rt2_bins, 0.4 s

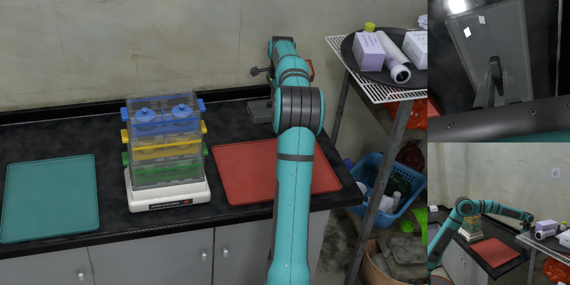R 914 110 776, 0 0 -100, 92 38 0, 13. Base. Camera -653 77 1893, 75 12 -65, 18 -98 2

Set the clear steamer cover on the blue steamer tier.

0 123 137 155 128 128 128 254 128 128 128
